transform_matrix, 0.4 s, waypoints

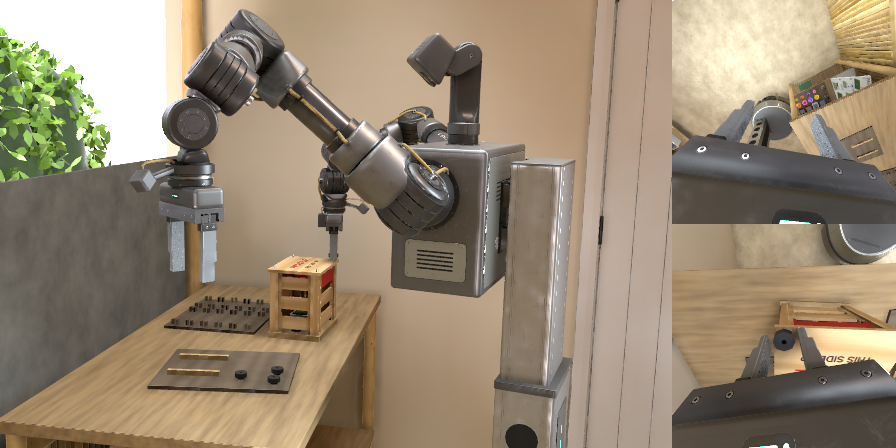R 530 -435 206, 0 0 -100, -43 90 0, 38. L 280 610 383, -1 0 -100, 89 -46 -1, 80. Base. Camera -362 1524 618, 41 -90 -15, -91 -41 2
right matrix: -0.903 -0.429 0.002 0.530 -0.429 0.903 -0.003 -0.435 -0.001 -0.003 -1.000 0.206; gripper: 0.038
left matrix: 0.456 0.890 -0.007 0.280 0.890 -0.456 -0.001 0.610 -0.003 -0.006 -1.000 0.383; gripper: 0.080
base: 0.000 0.000 0.000

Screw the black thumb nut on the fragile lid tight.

right matrix: -0.224 -0.975 0.003 0.530 -0.975 0.224 0.001 -0.435 -0.001 -0.003 -1.000 0.207
left matrix: 0.455 0.891 -0.002 0.280 0.891 -0.455 -0.002 0.611 -0.002 -0.001 -1.000 0.383
base: 0.000 0.000 0.001
